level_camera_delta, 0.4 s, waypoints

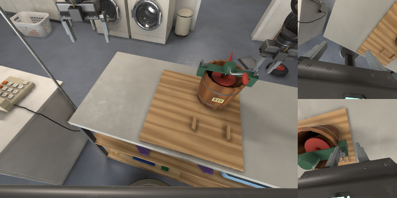R 496 442 479, 0 100 0, 96 0 -30, 44. L -205 292 473, 0 100 0, 100 0 -1, 110. Camera 688, 0 81 58, 100 0 0

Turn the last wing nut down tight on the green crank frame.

R514497469500486500499 L500500500
